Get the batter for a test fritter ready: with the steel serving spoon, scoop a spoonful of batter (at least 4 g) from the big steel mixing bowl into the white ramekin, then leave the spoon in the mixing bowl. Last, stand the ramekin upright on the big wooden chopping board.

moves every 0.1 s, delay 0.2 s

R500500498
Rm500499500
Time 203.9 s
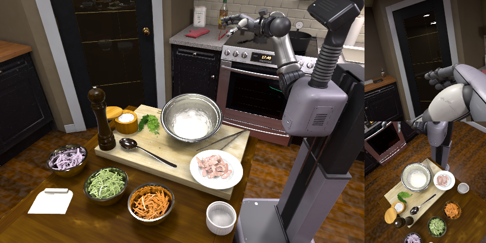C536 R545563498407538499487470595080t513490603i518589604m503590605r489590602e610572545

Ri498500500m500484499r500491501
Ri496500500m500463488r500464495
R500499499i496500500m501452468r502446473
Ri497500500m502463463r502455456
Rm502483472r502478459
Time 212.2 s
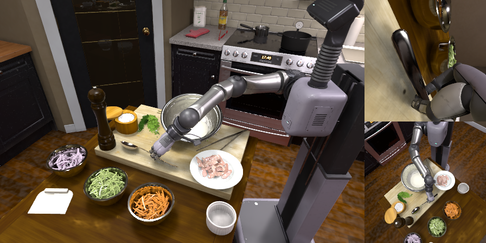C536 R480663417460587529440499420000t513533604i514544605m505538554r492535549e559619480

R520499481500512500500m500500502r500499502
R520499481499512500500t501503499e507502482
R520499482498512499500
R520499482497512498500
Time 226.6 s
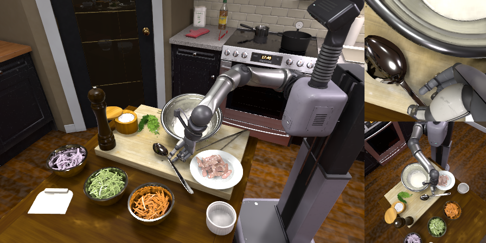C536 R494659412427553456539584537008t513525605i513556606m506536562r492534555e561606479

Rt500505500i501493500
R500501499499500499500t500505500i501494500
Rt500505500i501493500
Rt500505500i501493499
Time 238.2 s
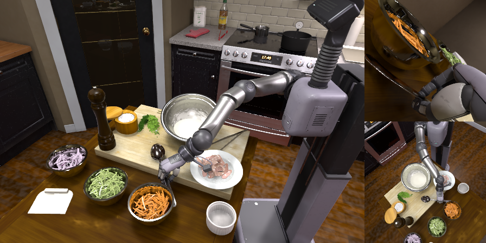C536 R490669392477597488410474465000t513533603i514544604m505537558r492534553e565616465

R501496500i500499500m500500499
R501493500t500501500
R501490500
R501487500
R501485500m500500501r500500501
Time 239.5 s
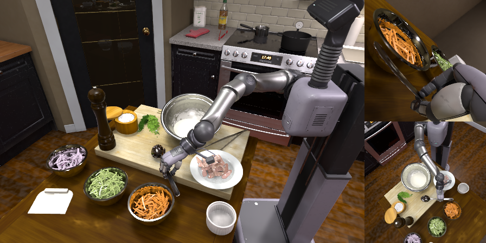C536 R492661394478597491411476460000t513531605i514545605m505537559r492535552e564609469

R514500511508493498500i500498500m500500501
R513500511508493498500t500501500
R513500510507493498500t500499500i500501500
R510500508506495499500t500501500i500498500
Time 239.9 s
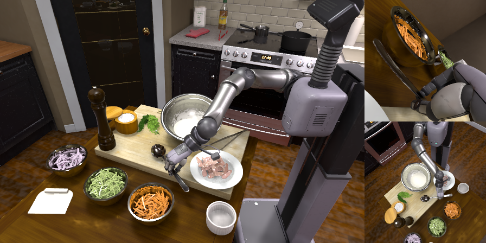C536 R497661397480598498415482451000t513532604i514547605m505537560r492534554e563605473

R507500506504496499500
R504500503i500499500
Ri500498500
hold
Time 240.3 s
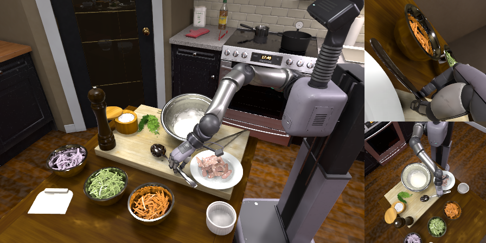C536 R500661401482598504418487444000t513531604i514546606m505537561r492534554e563603476

R501499500
hold
hold
R499500499t500501500i500499500
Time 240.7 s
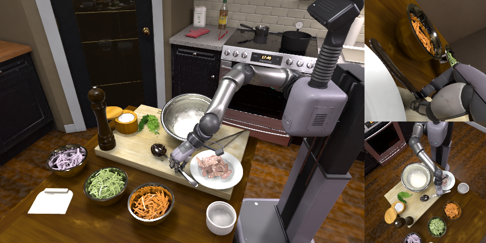C536 R500661401482598504419488443000t513531604i514546606m505537561r492534554e563603477

R498500498t500501500i500501500
R498500497t500499500i500501500
Rt500497500i500502500
R500499499t500496500i499505500
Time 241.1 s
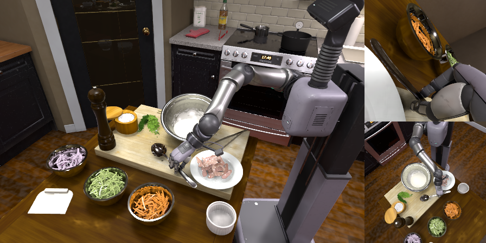C536 R500662401482598504419488443000t512530605i513546606m505537561r492534554e563603476

Rt500493499i499511499
Rt500492499i498514499m500500501r500500501
Rt500494499i499508498
Rt500499500i500503499m500500501r500500501
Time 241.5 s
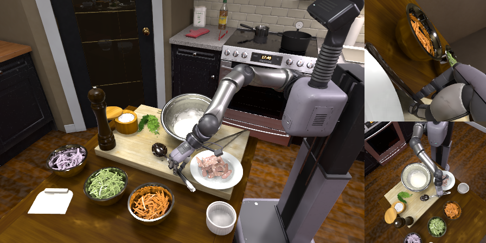C536 R499662400482598504419488443009t512523604i513553606m505537561r492534554e563604476

Ri500501500m500500501r500500501
Ri500500501
Rt500500501i500501500
hold
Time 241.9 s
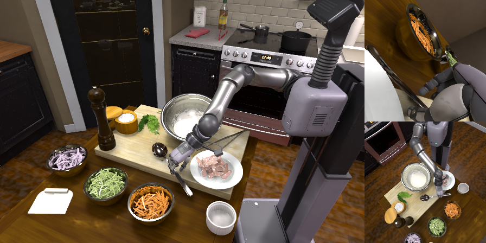C536 R499662400482598504419488443012t512522604i513557605m505537562r492534555e563604476

R501498500t500499500
R500492499
R500484499500501500500
R499477499498505499500
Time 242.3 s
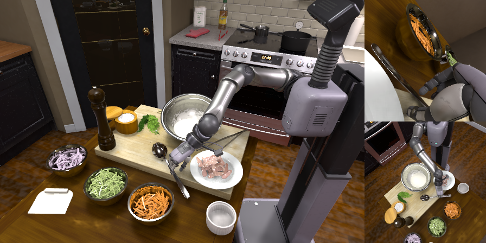C536 R500662400482598504419488443012t512522605i513557605m505537562r492534555e563604476

R499476500494510497500
R498480502488521493500
R498486505482531489500
R498491506478540487500
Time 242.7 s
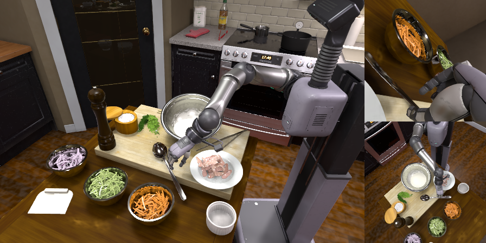C536 R499654400486599500412488453013t512521604i513557605m505537562r492534555e564601475

R498494507476544486500e503496495
R498496507476545486500e503497495
R499497507476546486500
R500497507475546486500
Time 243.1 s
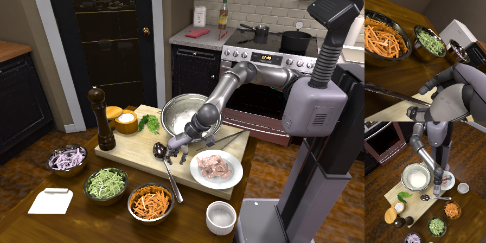C536 R498652401498597477400498503013t512521604i513557605m505537562r492534555e564600474

R501497507475547487500
R501498507476547487500
R501498507476547487500
R502500506476547488500
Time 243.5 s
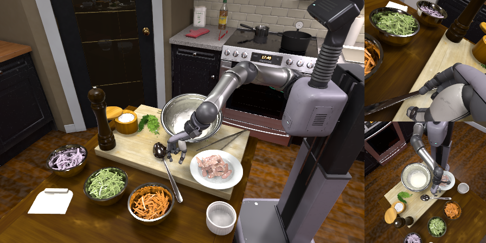C536 R498650403494588452418523552013t512521604i513557605m505537562r492534555e565600473

R502500505477548488500
R503501504477548488500
R504501504477548488500t500501500
R504501503477548489500
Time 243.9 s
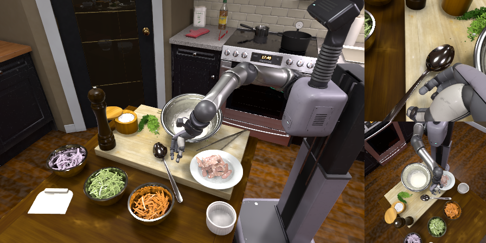C536 R498650404478576439455547576013t512521604i513557605m505537562r492534555e565600473

R503501503478549490500i500501500
R503502503478549490500t500505499i500496499
R504502502478548490500t500502500i500498500
R503503503480545491500t500503500i500498500
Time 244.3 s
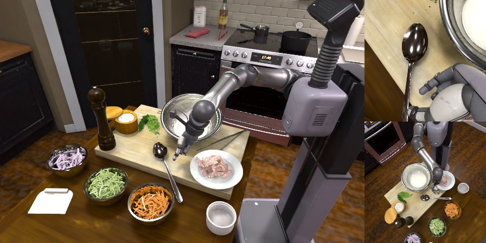C536 R498650405452564440507570571012t512522604i513557605m505537562r492534555e565602472

R502504504483539493500t501506499i501495499m500500498r500500498
R500506505488527495500t500501500i500499500m499500500r500499500
R499507506493515497500t500505499i500496499m500500499r500500499e499499504
R499507506t499496501i499503501m500500501r500500501
